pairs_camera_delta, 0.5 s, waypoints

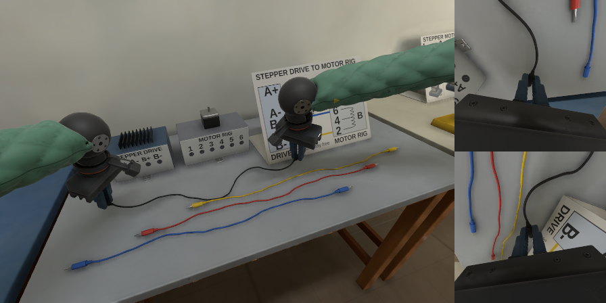R 215 11 618, 25 66 71, -74 -34 57, 11. L -314 128 521, -18 76 62, -22 58 -78, 11. Camera 444, -7 -81 -58

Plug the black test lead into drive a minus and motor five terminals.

R: position x=-118 y=+4 z=+3 rotation rx=-2.5 ry=-28.6 rz=-20.1 grip=-11 | L: position x=+30 y=-33 z=+38 rotation rx=+2.5 ry=+27.9 rz=+20.1 grip=-11
